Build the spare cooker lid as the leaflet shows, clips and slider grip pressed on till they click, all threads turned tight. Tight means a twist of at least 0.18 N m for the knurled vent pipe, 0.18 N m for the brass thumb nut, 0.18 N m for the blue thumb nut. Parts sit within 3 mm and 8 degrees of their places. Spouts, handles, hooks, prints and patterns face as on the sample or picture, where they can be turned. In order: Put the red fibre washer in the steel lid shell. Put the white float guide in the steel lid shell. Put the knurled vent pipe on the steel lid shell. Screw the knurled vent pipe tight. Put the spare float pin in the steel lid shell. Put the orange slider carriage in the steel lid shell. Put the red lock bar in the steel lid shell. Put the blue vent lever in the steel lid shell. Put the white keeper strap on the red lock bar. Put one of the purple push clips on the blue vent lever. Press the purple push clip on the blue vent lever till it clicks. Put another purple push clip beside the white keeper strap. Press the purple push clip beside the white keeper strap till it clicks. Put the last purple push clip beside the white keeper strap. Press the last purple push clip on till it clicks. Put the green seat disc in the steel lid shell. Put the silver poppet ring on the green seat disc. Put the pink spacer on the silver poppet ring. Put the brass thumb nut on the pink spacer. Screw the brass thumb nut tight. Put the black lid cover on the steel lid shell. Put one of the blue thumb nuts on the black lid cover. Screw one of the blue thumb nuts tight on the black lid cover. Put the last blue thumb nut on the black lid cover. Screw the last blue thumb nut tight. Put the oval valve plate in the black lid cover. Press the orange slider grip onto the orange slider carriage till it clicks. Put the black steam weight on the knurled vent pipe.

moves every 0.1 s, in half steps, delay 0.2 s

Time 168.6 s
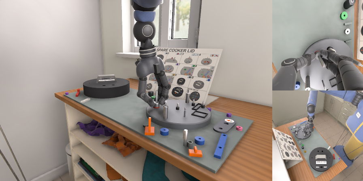C516 R521556407517598510586480547012t500482676i515517678m485517678e522446296

Rt500506498i500494498m500493498
R499498501500494500500t500502499i500498499m500497499e499496493
R499498501500484500500t500499500i500501500m500501500e496482493
R500496500500472500500t500498500i500502500m500502500e493470487
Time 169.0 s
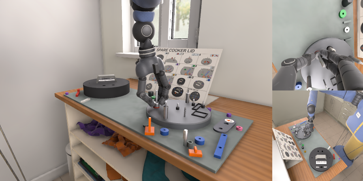C516 R521556407518598510587480546012t500482676i515517678m485517678e522445297

R500494500500460500500t500497500i500503500m500504500
R501492499500442500500i500503500
R501492499500426500500e491502459
R503492497500418500500i500502500e491500462
